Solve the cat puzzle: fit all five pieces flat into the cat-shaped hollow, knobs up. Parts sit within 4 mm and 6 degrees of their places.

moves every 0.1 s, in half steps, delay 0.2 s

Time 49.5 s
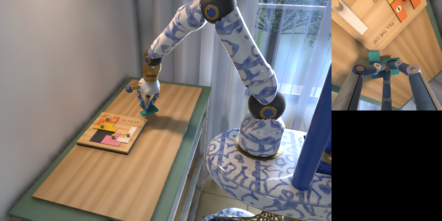C534 R476662497482597518490480598009t500488644i512507645m490506645e536549447

R459498472496438500500
R459500470496438498500
R459500470498438498500
R459500472498438498500
R459500470498438498500
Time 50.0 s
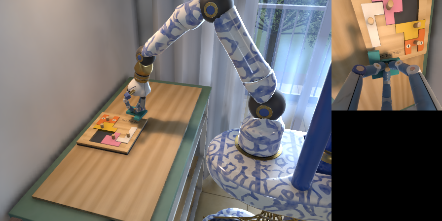C534 R465662489477597503437483576009t500488644i512507645m490506645e535551455

R457500470498438498500
R457500470498436498500t500505497i491496495m510496495
R459500470498438498500
R459500470500438498500t500506497i490496495
R459500470502438498500t500508496i488495494m512495493
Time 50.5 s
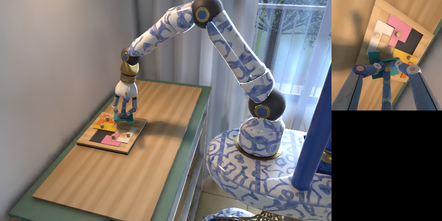C534 R453662480483598487404486523009t500488644i512507645m489506645e529558462

R457502470502438498500t500509496i486494493m514494492
R457502468500438498500t500510495i486493492m515493491
R459500468502438498500t500509495
R459500470502440498500
R463504471502446500500
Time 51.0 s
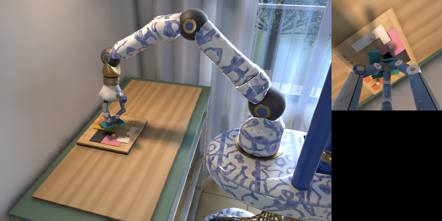C534 R442662472494598482405489471009t500489644i512507645m490506645e519570465

R467508475502452500500
R476512480502464500500
R483518486502474500500
R491514493t500507497i488495494m512494493
R496506498500496500500t500505498i491496496m510496495
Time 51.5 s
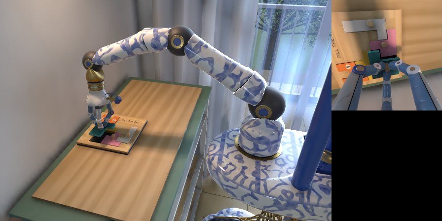C534 R435664467502598482424490436009t500489644i512507645m490506645e510581463

R500500500
hold
hold
R500502502
R498508504502502500500
R498516502
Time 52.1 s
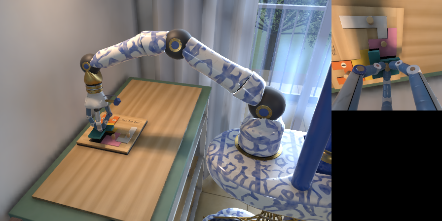C534 R434665466503598482425490435010t500488645i512507645m490506645e509582463

R500518500
R500516500
R500512500
R500508500
R500506500
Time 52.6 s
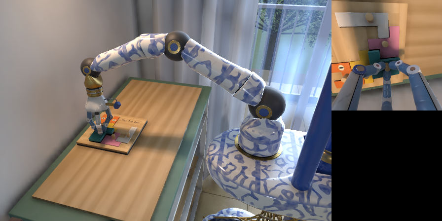C534 R434670467503599483424491435010t500488645i512507645m490506645e508584463

R500506500500500502500
R500506500
R502504502496500504500
R502506502495500509500
R502506502495500511500
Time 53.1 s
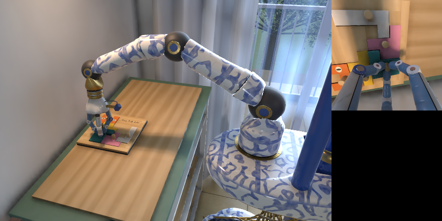C534 R434671467501598482425489435010t500488645i512507645m490506645e508584464

R502506500497500508500
R502504500496500504500
R500502500498500502500
hold
hold
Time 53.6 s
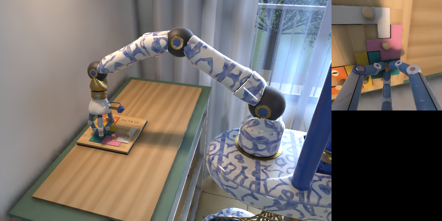C534 R434673467495598479425482436009t500488645i512507645m490506645e511581466

R500500500t500503499i495498498m505498498
R500498500t500499500i499500500m501500500
Ri501500500m499500500
Rt500498500i501501500m499501500
Rt500498500i502501500m498501500
R500496500t500497500i502502500m498502500
R500480500t500495500i504503500m495503500
R500458500t500496501i503501501
R504434500t500491501i507504501m492504501
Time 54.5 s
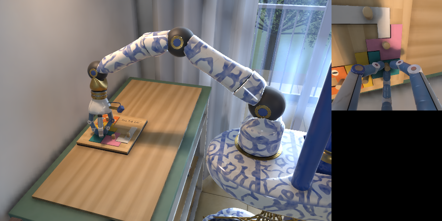C534 R434671467495598479425483436018t500483645i515509646m486508646e511581466

R514420499498500500500t500487501i511506501m488506501
R541418492492500501500t500486501i512507500m488507501
R567428487488500501500
R583456486486500503500
R585484484486498503500
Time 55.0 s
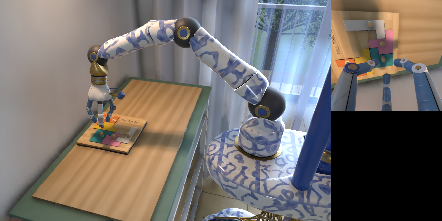C534 R440654465494597476425480437045t500469647i526515647m474515647e522567466

R571498485488498501500
R553500489492500499500
R530502495
R510502499498500498500
R500500500
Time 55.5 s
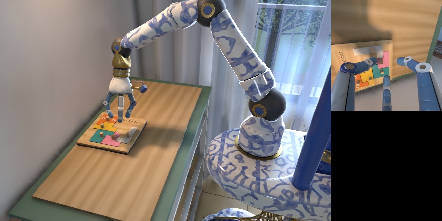C534 R459650461492594468426472439052t500466647i530517647m471517647e535556467

hold
hold
hold
hold
hold
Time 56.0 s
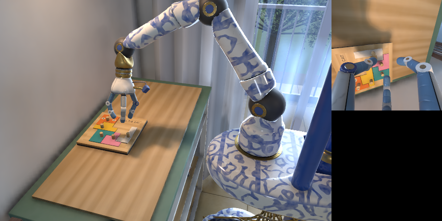C534 R459650461492594467426472439052t500466647i530517647m471517647e535557467

hold
hold
hold
hold
hold
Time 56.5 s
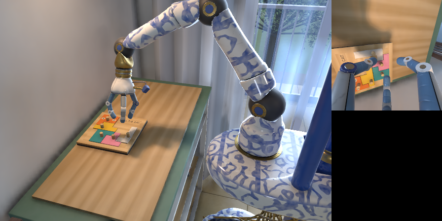C534 R459650461492594467426472439052t500466647i530517647m471517647e535557467

done
